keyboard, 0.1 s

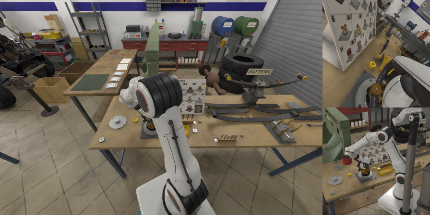R -66 659 544, 0 100 1, 100 0 2, 18, tips 24 38 154, 25 91 155, 9 64 89, -14 61 79, -32 60 72. Base. Camera 720, 0 69 73, 100 0 0

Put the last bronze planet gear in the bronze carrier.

> r11 w1 thumb -1 0 0
